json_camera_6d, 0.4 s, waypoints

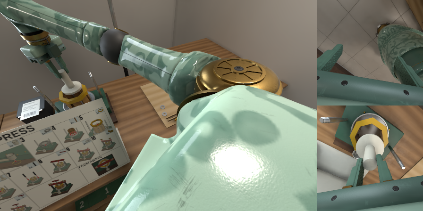R -385 -131 514, 0 64 77, 30 -73 61, 27. L -243 652 274, 1 63 77, 45 -69 56, 110. Base. Head -63 51. Camera 1407, 0 -63 -77
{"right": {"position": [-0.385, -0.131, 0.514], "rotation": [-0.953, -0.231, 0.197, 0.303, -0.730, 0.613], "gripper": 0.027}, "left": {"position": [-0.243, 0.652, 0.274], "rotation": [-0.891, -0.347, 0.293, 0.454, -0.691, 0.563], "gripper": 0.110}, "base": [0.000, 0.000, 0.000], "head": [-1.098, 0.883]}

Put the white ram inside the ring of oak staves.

{"right": {"position": [-0.402, -0.125, 0.531], "rotation": [-0.953, -0.238, 0.188, 0.303, -0.734, 0.608], "gripper": 0.017}, "left": {"position": [-0.243, 0.652, 0.274], "rotation": [-0.891, -0.348, 0.292, 0.454, -0.691, 0.562], "gripper": 0.110}, "base": [0.000, 0.000, 0.000], "head": [-1.098, 0.883]}
